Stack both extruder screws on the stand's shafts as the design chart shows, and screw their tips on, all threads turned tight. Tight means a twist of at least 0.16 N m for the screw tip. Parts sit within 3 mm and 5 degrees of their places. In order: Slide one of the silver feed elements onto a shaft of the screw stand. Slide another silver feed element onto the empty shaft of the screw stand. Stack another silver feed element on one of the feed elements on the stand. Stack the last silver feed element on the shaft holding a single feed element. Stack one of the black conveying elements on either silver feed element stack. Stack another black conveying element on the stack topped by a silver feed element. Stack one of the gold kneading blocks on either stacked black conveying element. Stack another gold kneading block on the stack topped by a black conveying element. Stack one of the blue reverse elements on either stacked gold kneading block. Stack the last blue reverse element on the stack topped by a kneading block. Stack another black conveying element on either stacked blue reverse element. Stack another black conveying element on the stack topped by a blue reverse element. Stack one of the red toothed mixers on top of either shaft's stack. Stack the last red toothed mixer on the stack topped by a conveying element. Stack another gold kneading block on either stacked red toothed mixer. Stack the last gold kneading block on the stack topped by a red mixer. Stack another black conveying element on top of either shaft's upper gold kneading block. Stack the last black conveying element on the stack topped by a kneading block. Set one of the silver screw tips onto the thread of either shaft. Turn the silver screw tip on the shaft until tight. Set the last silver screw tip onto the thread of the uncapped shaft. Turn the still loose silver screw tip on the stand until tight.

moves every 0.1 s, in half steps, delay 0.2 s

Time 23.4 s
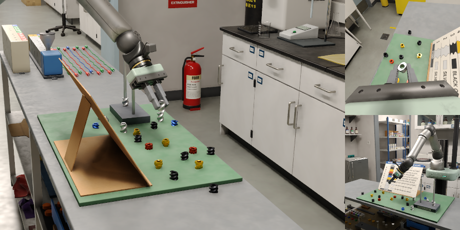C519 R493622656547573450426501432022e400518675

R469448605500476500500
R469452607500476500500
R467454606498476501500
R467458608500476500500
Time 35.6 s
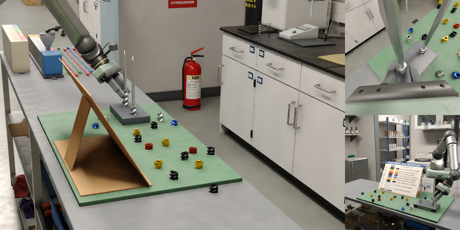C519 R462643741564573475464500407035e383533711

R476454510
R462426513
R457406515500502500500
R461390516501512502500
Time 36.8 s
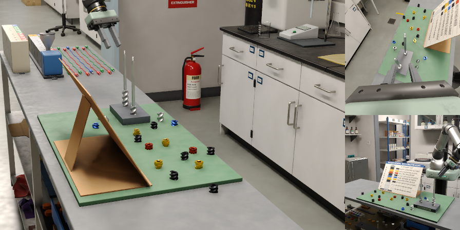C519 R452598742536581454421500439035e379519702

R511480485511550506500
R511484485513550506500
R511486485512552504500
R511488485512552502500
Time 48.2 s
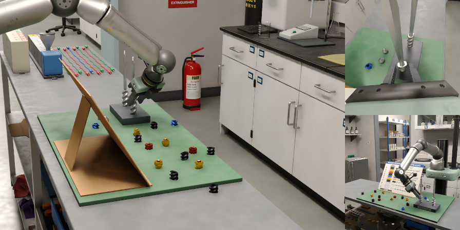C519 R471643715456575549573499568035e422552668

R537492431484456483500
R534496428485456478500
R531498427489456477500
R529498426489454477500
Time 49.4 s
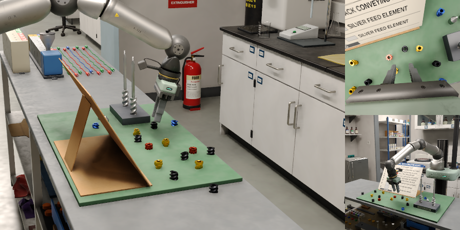C519 R490642666474596494479500598035e422549664

R518508400494442511500
R516506405490446513500
R516508410486450514500
R515508414483452516500
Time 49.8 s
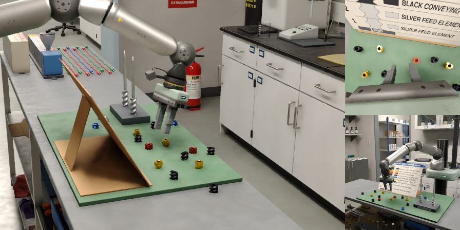C519 R494643643474595480439500579035e425552655

R515508419480454514500
R514508417477456513500
R516508416477456511500
R517508418477456511500
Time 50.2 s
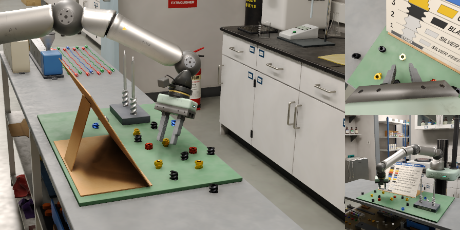C519 R498645622475586456413500549035e428562651

R515508423477456507500
R515508429480460504500
R513504445486468501500
R510504461490478502500
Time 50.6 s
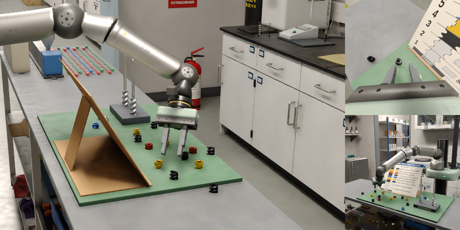C519 R502647605488576436402500519035e428563652

R505502481496488500500
hold
hold
hold
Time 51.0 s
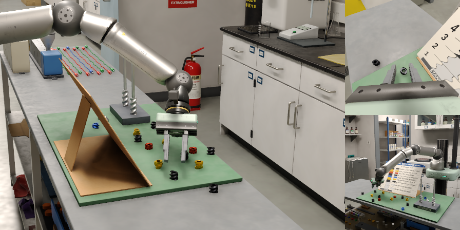C519 R503647599495573432400500508035e428561652

hold
hold
R498512501
R498524501
R498534501
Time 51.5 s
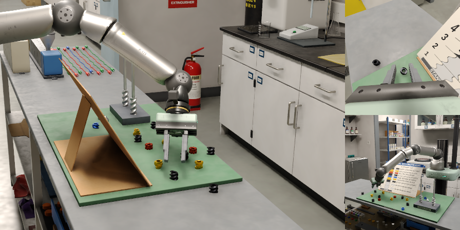C519 R503648600495573432400500508035e428562652

R500538500
R500534500
R500526500
R501516502
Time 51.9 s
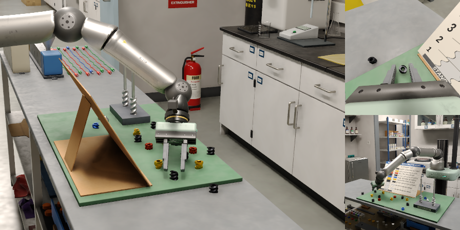C519 R503656600494573432400500508035e429567652

R500508500500500500465
R500504500
hold
hold
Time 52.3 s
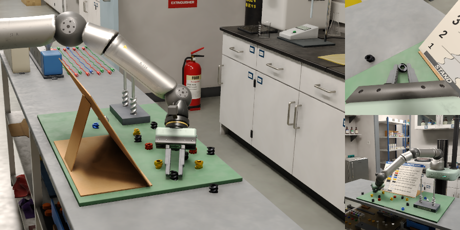C519 R503658600495573432400500508022e429569652

R500498500
R499484503
R498462505
R494436517500498500500
R492418533500496500500
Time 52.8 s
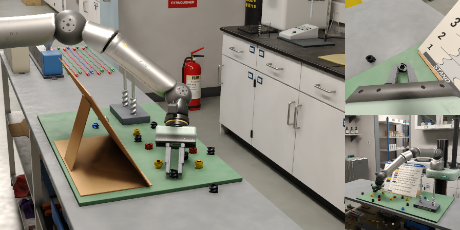C519 R502656600495573432400500508022e429568652

R487410553498492501500
R481410570498490501500
R477414582500490500500
R475420588501490502500
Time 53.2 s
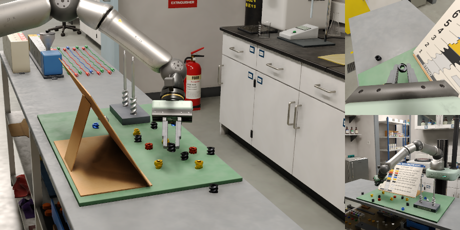C519 R499636611499573432400501502022e422547660

R474428592501488502500
R474434597500488500500
R471438600500488500500
R472444602498488501500
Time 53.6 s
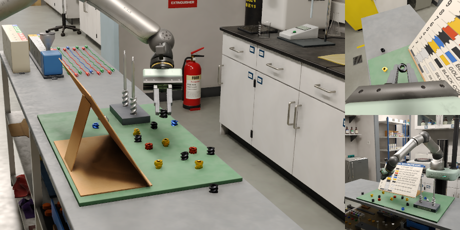C519 R494619631505573432400501493022e412531670

R472448604498488501500e452464547
R471452606501488502500
R469454607501486502500
R469458607500486500500
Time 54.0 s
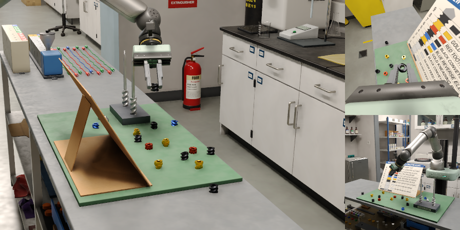C519 R487607654511573433401500484022e401522680

R469464611500486500500
R470468613500486500500
R470472613500488500500
R468476614500488500500
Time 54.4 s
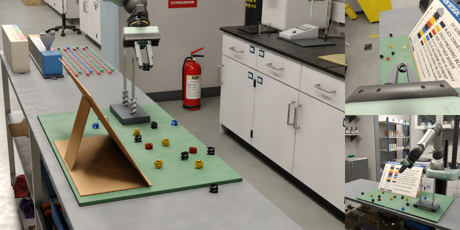C519 R481600675518573434403500474022e395518685

R468482614500486500500
R468488614500486500500
R469494616500486500500
R469500616500486500500
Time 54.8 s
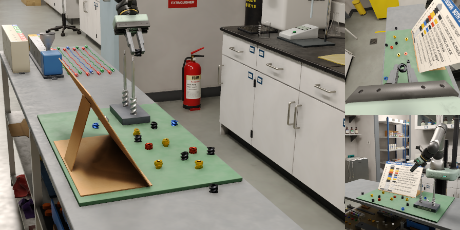C519 R473595704525573437407500463022e387519695

R470506613500486500500
R471510606500486500500
R475512588500490500500
R482512563500492500500
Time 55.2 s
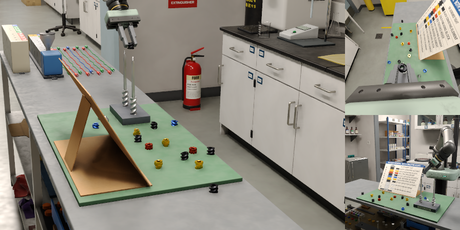C519 R466596728532573440411500454022e384526705

R491508532
R497502510
hold
hold
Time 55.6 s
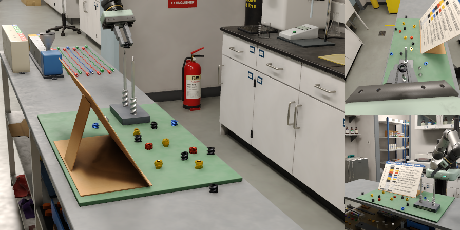C519 R463597737534573441413500451022e383530709

R495504509
R488506520
R490510519
R496514510
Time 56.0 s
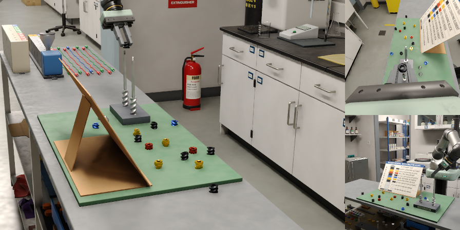C519 R462598739534573441413500451022e383531710

R497522503
R498526501
R500530500
R502534499
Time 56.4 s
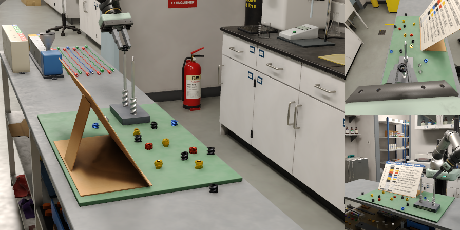C519 R461602740534573441413500451022e383533711

R500544500
R500556500
R500574500
R500586500
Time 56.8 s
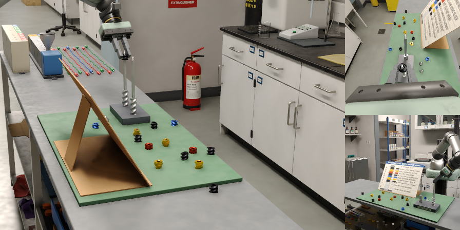C519 R461612740534573441413500451022e384537713

R502584499
R502576499
R502560499
R500544500
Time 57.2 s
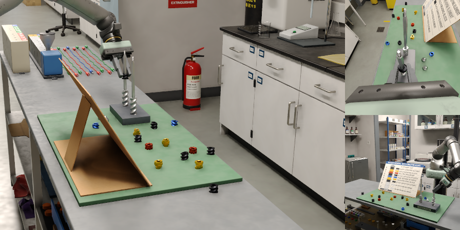C519 R461630740534573441413500451022e386547716

R500524500
R502510499500500500513
R502502499
hold
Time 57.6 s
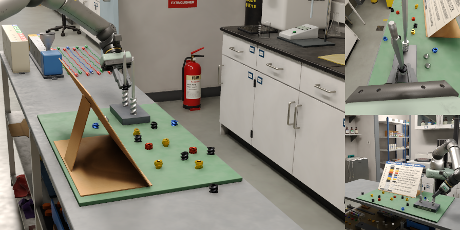C519 R461636741534573441413500451034e387551717

hold
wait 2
R492480512
R485456523
R482426535500498500500
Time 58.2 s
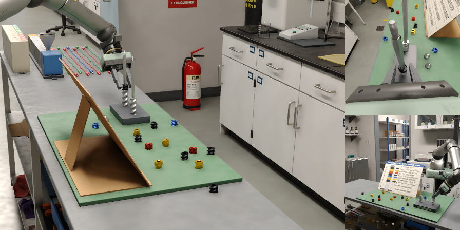C519 R461635741534573440413500451035e387550717

R481406538
R485388527500498500500
R494382507500496500500
R506386472
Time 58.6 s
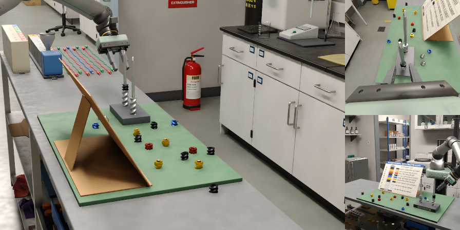C519 R457615748535573441414500449035e383543716

R515400440503498501500e483416457
R522422414505498502500
R523442396506498504500
R527464384507498506500
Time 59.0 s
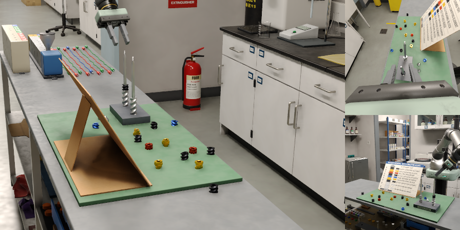C519 R460593737535575444415501447035e379524707

R527482379509498505500
R526498380509498505500
R526512382509498505500
R528530386507496506500
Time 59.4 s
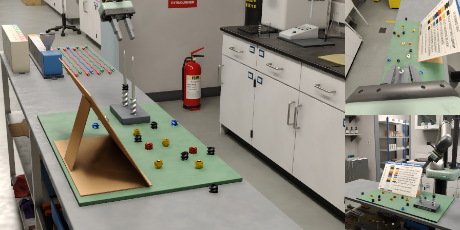C519 R466589711533579449416501446035e378509691

R527546388507496506500
R524566398507496506500
R522580409506498504500
R518596426505498502500
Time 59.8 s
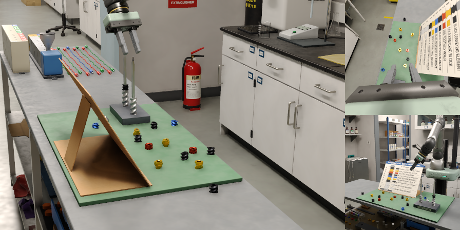C519 R472598687531583454417500444035e382505680

R516608442
R510616455
R508618467500498500500
R506614476
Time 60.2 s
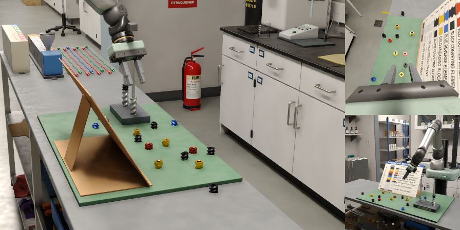C519 R475618674530585456418500443035e389510679

R504606483
R503582490e529552529
R500556496e518538523
R500528500e508520510
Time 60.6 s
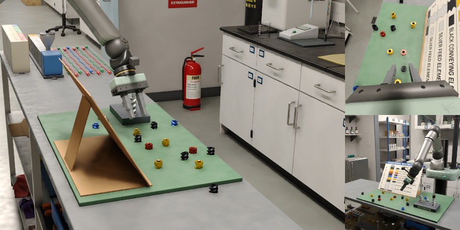C519 R476644669531585456418500442035e400525686

Re503506501
hold
hold
hold
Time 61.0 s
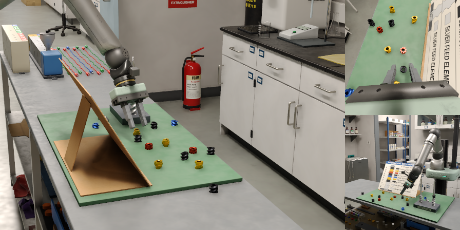C519 R476648669531585457418500442035e402528687

hold
R499512498
R499524498
R498534501
R499538503
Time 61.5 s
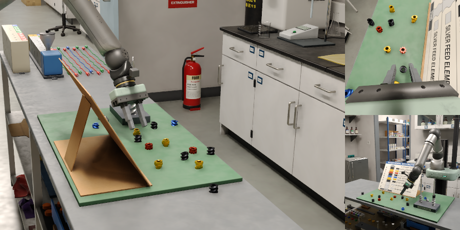C519 R476650668531585457418500442035e402529688

R500534500
R499526498
R500514500
R501508502
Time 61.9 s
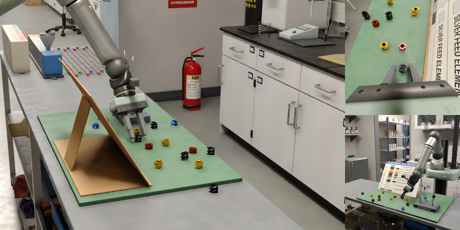C519 R476657668531585456418500442035e404535690

hold
R500500500
R500500500500500500465
hold
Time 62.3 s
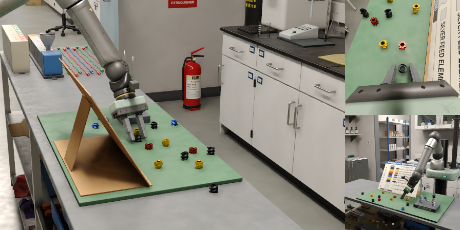C519 R476658669531585457418500442035e405536690

R500500500
hold
R500496500
R500482500
R499464503
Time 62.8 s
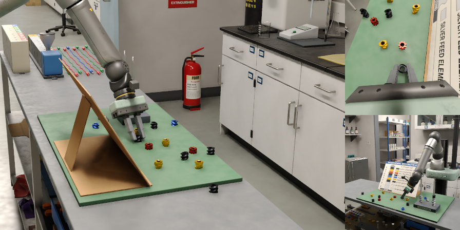C519 R476658669531585456418500442022e405535690

R500440506500498500500
R501420513500494500500
R501404523500488500500
R501398536500484500500
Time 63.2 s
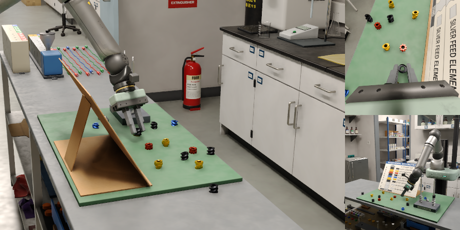C519 R476648670532585457419500441022e400526687

R502400549501478502500
R502406559500474500500
R503412568500470500500
R502418577500468500500
